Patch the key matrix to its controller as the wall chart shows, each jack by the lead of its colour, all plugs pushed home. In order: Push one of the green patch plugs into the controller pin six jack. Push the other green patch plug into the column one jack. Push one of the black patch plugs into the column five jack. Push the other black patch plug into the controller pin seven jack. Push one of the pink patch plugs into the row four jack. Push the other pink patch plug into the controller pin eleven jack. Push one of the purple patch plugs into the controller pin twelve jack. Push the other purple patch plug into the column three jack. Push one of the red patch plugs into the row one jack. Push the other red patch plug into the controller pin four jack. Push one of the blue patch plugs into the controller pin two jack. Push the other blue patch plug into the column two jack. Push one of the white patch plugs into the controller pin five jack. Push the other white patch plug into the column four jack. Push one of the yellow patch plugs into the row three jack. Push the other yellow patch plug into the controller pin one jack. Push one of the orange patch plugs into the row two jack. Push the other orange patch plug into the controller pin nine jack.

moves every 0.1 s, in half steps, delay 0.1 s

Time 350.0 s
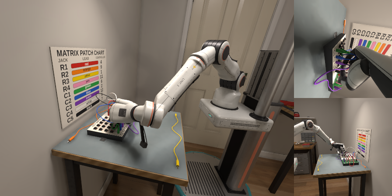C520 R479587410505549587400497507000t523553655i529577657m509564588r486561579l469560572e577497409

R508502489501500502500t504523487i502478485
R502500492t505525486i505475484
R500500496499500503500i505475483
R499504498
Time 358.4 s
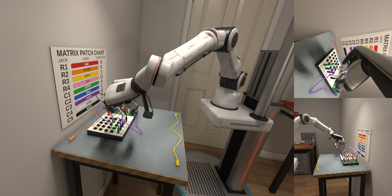C520 R480562383501583555400497507046t521520676i521613678m508562605r486557594l470555585e588477415

R566420470462502519500
R576430471461502520500
R582446470458500519500
R585464471455500518500
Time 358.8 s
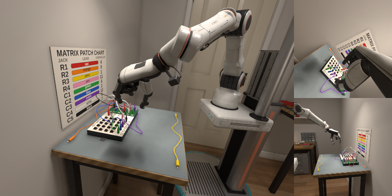C520 R495547374487595528402484510046t521520676i521613678m508562605r486557594l470555585e607458427

R586488473454500512500
R584510474454498507500
R582532470454498503500
R578552472456498499500
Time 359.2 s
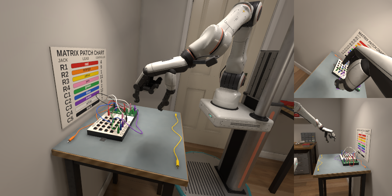C520 R511548367478598497403479515046t521520676i521613678m508562605r486557594l470555585e621449440

R572566473460498495500
R567576476464500493500
R561584478470500492500
R556590480474500490500
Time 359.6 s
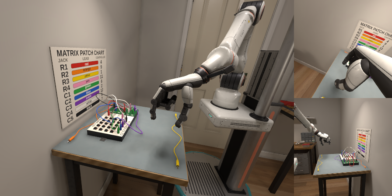C520 R526562359481593469403486519046t522520676i521613678m508562605r486557594l470555585e624448441

R549594482477500488500
R542594486480502488500
R533588489486502492500
R521578493492502493500
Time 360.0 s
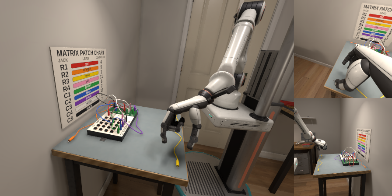C520 R537582354488588454402497521046t522520676i521613678m508562605r486557594l470555585e618452432

R511558499495500496500
R504536503497500499500
R501518502
R501506502
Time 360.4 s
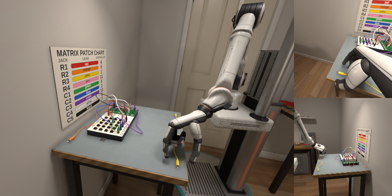C520 R539594352489587451402500521046t522520676i521613678m508562605r486557594l470555585e614455426

hold
hold
hold
hold
R497500504
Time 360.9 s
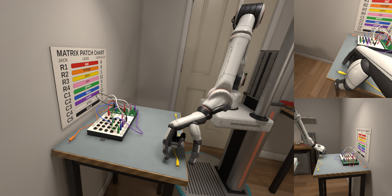C520 R539594352489587451402500521046t522520676i521613678m508562605r486557594l470555585e614455426

hold
hold
hold
R501504502t500503496i500495490
R500510500500498500500t501509488i502489480
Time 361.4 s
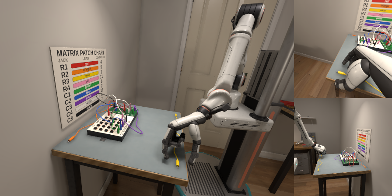C520 R539594353489587451402500521046t522520676i521612678m508562605r486557594l470555585e614456426

R500514500500496500500t502511479i502490481
R500516500500496500500t501505486i502491489
R501518502500496500500t500502491i501490497
R501518502500496500500t500506497i501490500
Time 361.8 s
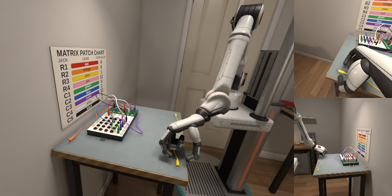C520 R539599352491587451402500518027t523531657i524596657m508562605r486557594l470555585e611458424

R501516502t501512498i500495500
R501514502t501510499i501494500
R501512502t501506499
R500508500i500499499
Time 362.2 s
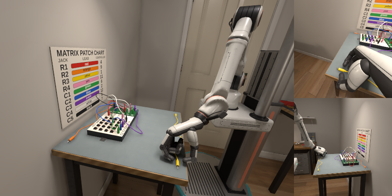C520 R539602352492587451402500517012t524542655i525589657m509562605r486557594l470555585e609459422

R501504502t501502498i501494497m500500499r500500498l500500498
Rt501511496i502486494m500500496r500500496l501500496
Rt501513495i502484494m500500495r500500496l501501496
Rt501511496i502490496m500500495r500500496l501501496
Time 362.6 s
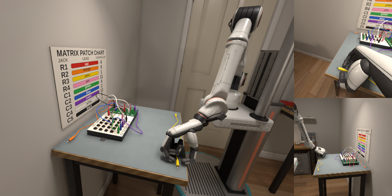C520 R539603352492587451402500517000t525549652i527579653m509561602r486557591l470555582e609460421

Rt499496503i499504504m500500504r500500503l500500503
R501500502t500504499i500497500m500500503r500501502l500500502
R501502502t501511495i502489495m500501498r500501498l500501499
Rt503523489i505478488m500500495r500500496l501501496
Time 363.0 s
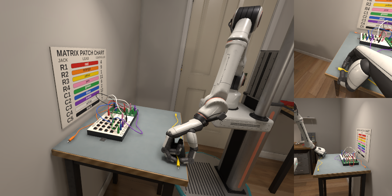C520 R539603352492587451402500517000t525551652i526578654m509561603r486557592l470556583e609460421

Rt502518492i503483491m500500495r500500496
Rt502515494i503486493m500500496r500501496l501501497
Rm500500496r500501496l500501497
Rt502517492i501484491m500500496r500501496l500501497
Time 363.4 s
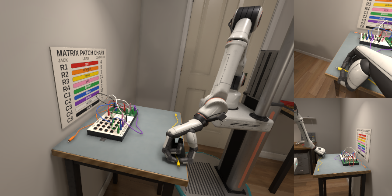C520 R539603352491587451402500517000t525552653i531576655m509562596r486558586l470557578e609460421

Rt503520490i498482488m500500496r499501496l500501497
R501500502t504522488i500479486m500501496r499501496l500501497
R501496502i504480487l500501497
R501484502m500502498r500502498
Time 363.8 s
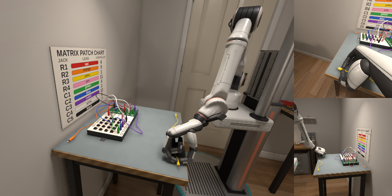C520 R539603352492587451402500517000t524552653i527576655m509562591r486559581l469559574e609460421

R501470502t504519490i504483489m500502498r500502498
R501466502t504518491i503483490m500501499
R501472502
R500482500i503484490r500501499
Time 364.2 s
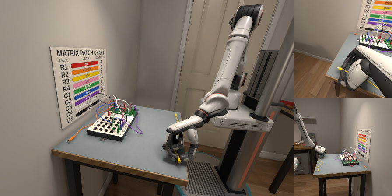C520 R539598352491587451402500517000t524552654i526576655m509564589r486560579l469559572e612457425

Rt503514493i502488493m500500499r499502498l500501499
Rt502509496i501492496
R501498502r500501499
hold
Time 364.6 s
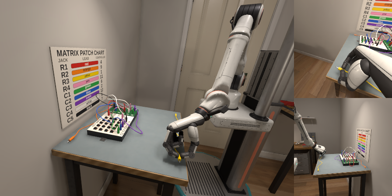C520 R539596352492587451402500517000t524552654i526576656m509564588r485562578l468560571e612456426

hold
R497492506499498503500
R491484512503494505500m500500501r499500501l501499501
R479470523507488512500
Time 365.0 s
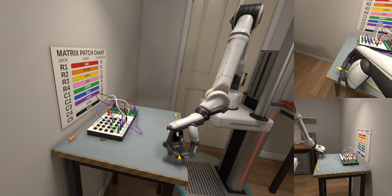C520 R538595353491587451401499516000t524552654i526576656m509564588r486562578l468560571e613456427

R466456533510484517500i502492495
R455442543515480523500t503512494i502489494
R449436552518476529500t503515493i502487492
R446438555519474530500t503517491i503485490
